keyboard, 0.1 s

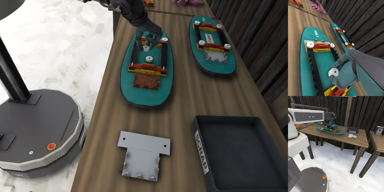R 48 389 617, -1 100 1, 84 1 55, 19, tips 15 28 122, 24 61 123, 7 64 123, -8 29 65, -17 31 57. Base. Camera 1338, 8 73 68, 99 -10 0

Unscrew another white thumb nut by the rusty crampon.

> d5 f1 w7 e9 x15
